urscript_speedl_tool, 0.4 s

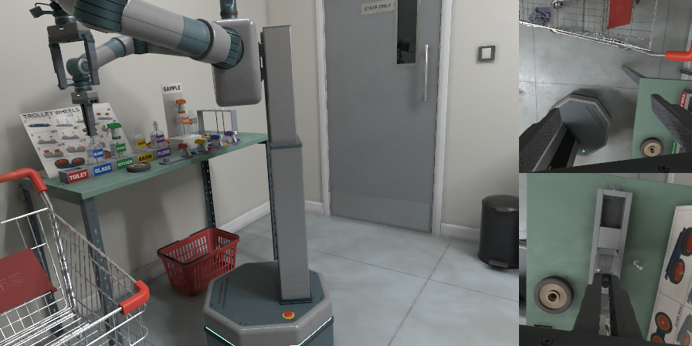R -701 207 1570, 0 100 0, -78 0 63, 11. L -550 5 1211, 0 100 0, -90 0 43, 128. Base. Camera 1222, -2 26 96, 100 8 0

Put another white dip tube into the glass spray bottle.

speedl(in_tool([-0.001, 0.001, 0.001, 0.00, 0.00, 0.00]), a=5) # right
rq_move(208) # right
speedl(in_tool([0.000, 0.000, 0.000, 0.00, 0.00, 0.00]), a=5) # left
rq_move(0) # left
set_base([0.000, 0.000, 0.000])
